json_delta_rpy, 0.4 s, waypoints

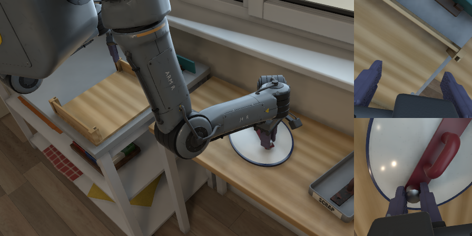R 322 -439 831, 0 0 -100, 95 -32 0, 23. L 454 93 982, 0 0 -100, 0 -100 0, 94. Base. Camera -420 -546 1643, 64 36 -68, 37 -92 -14

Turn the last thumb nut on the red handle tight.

{"right": {"position": {"x": 0.1, "y": -0.2, "z": -0.1}, "rotation": {"roll": 0.0, "pitch": 0.0, "yaw": -49.8}, "grip": 0.00}, "left": {"position": {"x": -0.3, "y": -0.3, "z": -0.2}}, "base": {"forward": -0.2, "left": -0.2, "turn_left": 0.0}}
